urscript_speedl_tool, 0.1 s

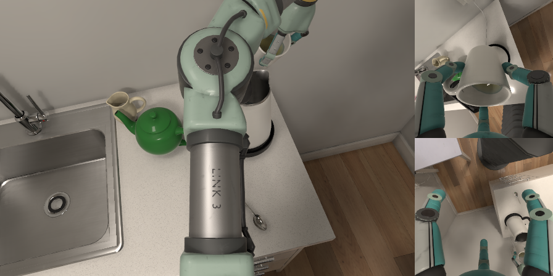R 347 321 99, 0 100 0, -84 0 54, 142, tips 0 -82 147, 71 41 147, -71 41 147. L 106 474 533, -28 94 19, 94 23 25, 72, tips 0 44 146, 39 -23 146, -37 -22 146. Camera 790, -6 85 52, 100 7 0

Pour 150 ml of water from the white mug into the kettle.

speedl(in_tool([0.000, 0.000, 0.000, 0.00, 0.00, 0.00]), a=5) # right
rq_move(0) # right
set_thumb([0.000, 0.000, 0.000]) # right
set_index([0.000, 0.000, 0.000]) # right
set_middle([0.000, 0.000, 0.000]) # right
speedl(in_tool([0.000, 0.000, 0.000, 0.00, 0.00, 0.00]), a=5) # left
rq_move(152) # left
set_thumb([0.000, 0.000, 0.000]) # left
set_index([0.000, 0.000, 0.000]) # left
set_middle([0.000, 0.000, 0.000]) # left
